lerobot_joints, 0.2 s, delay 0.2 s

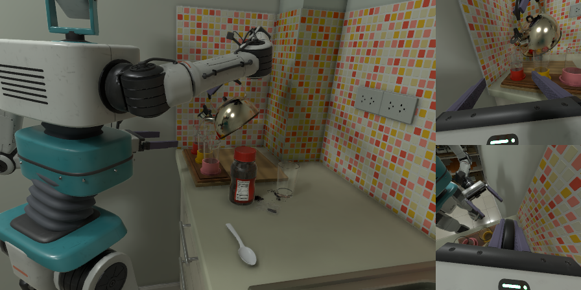R joints 104 27 -90 50 -45 93 -74, 564 -101 286, -16 63 -76, 97 24 0, 21. L joints -6 26 -49 131 134 42 55, 437 26 98, 92 -36 -13, -36 -93 -1, 128. Torso joints 386. Base. Camera -403 -654 437, 84 45 -32, 48 -87 5
{"right_j1.pos": 103.7, "right_j2.pos": 26.7, "right_j3.pos": -90.2, "right_j4.pos": 50.0, "right_j5.pos": -44.9, "right_j6.pos": 93.1, "right_j7.pos": -74.1, "right_grip.pos": 16, "left_j1.pos": -5.9, "left_j2.pos": 25.9, "left_j3.pos": -49.4, "left_j4.pos": 130.7, "left_j5.pos": 133.5, "left_j6.pos": 42.3, "left_j7.pos": 55.4, "left_grip.pos": 100, "t1.pos": 386.1, "forward.pos": 0.0, "left.pos": 0.0, "turn_left.pos": 0.0}

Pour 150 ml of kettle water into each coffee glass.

{"right_j1.pos": 104.5, "right_j2.pos": 26.5, "right_j3.pos": -90.6, "right_j4.pos": 50.3, "right_j5.pos": -45.5, "right_j6.pos": 93.4, "right_j7.pos": -73.5, "right_grip.pos": 0, "left_j1.pos": -6.1, "left_j2.pos": 25.9, "left_j3.pos": -49.4, "left_j4.pos": 130.8, "left_j5.pos": 133.3, "left_j6.pos": 42.2, "left_j7.pos": 55.5, "left_grip.pos": 100, "t1.pos": 386.5, "forward.pos": -0.2, "left.pos": -0.1, "turn_left.pos": 0.0}
